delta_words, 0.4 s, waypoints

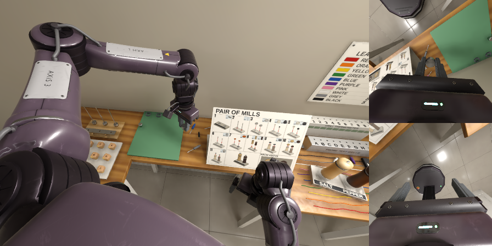R 221 590 155, 0 100 0, 84 0 -55, 110. L -2 519 427, 0 100 1, -72 0 70, 23. Base. Head 33 49. Camera 755, 0 76 65, 100 0 0

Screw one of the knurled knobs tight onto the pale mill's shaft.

R right 0 tipaway 0 L right 8 up 14 near 27 ccw 1 close 8 B500500500
